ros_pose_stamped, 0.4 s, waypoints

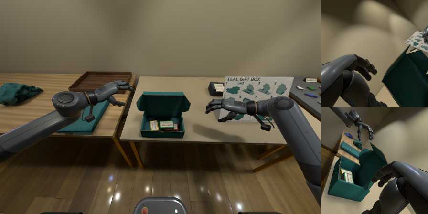R 490 -278 959, 21 42 -88, 40 79 47, 66, tips 17 6 123, 27 88 125, 6 88 124, -16 88 121. L 538 168 1041, 46 -46 -76, -51 55 -66, 65, tips 17 -8 124, 28 -93 125, 6 -87 125, -16 -89 121. Base. Head 0 45. Camera 130 0 1379, 71 0 -71, 0 -100 0
right_pose: {position: {x: 0.4899, y: -0.2783, z: 0.9587}, orientation: {x: 0.226, y: 0.944, z: 0.235, w: 0.053}}
right_gripper: {position: 0.0661}
right_thumb: {thumb_x: 0.0172, thumb_y: 0.0056, thumb_z: 0.1232}
right_index: {index_x: 0.0273, index_y: 0.0881, index_z: 0.1246}
right_middle: {middle_x: 0.0056, middle_y: 0.0882, middle_z: 0.1243}
right_ring: {ring_x: -0.0163, ring_y: 0.0885, ring_z: 0.1209}
left_pose: {position: {x: 0.5381, y: 0.1677, z: 1.0410}, orientation: {x: -0.347, y: 0.870, z: -0.321, w: 0.138}}
left_gripper: {position: 0.0655}
left_thumb: {thumb_x: 0.0170, thumb_y: -0.0078, thumb_z: 0.1237}
left_index: {index_x: 0.0277, index_y: -0.0925, index_z: 0.1252}
left_middle: {middle_x: 0.0056, middle_y: -0.0871, middle_z: 0.1246}
left_ring: {ring_x: -0.0163, ring_y: -0.0886, ring_z: 0.1208}
base: {forward: 0.0000, left: 0.0000, turn_left: 0.000}
head: {pan: -0.001, tilt: 0.786}

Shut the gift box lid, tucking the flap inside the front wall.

right_pose: {position: {x: 0.5132, y: -0.2324, z: 0.9955}, orientation: {x: 0.151, y: 0.920, z: 0.358, w: 0.049}}
right_thumb: {thumb_x: 0.0173, thumb_y: 0.0055, thumb_z: 0.1232}
right_index: {index_x: 0.0276, index_y: 0.0882, index_z: 0.1246}
right_middle: {middle_x: 0.0056, middle_y: 0.0883, middle_z: 0.1243}
right_ring: {ring_x: -0.0167, ring_y: 0.0883, ring_z: 0.1209}
left_pose: {position: {x: 0.5746, y: 0.1744, z: 1.0408}, orientation: {x: -0.218, y: 0.901, z: -0.364, w: 0.087}}
left_gripper: {position: 0.0670}
left_thumb: {thumb_x: 0.0170, thumb_y: -0.0050, thumb_z: 0.1236}
left_index: {index_x: 0.0277, index_y: -0.0889, index_z: 0.1252}
left_middle: {middle_x: 0.0056, middle_y: -0.0880, middle_z: 0.1246}
left_ring: {ring_x: -0.0165, ring_y: -0.0884, ring_z: 0.1208}
base: {forward: -0.0001, left: 0.0000, turn_left: 0.000}
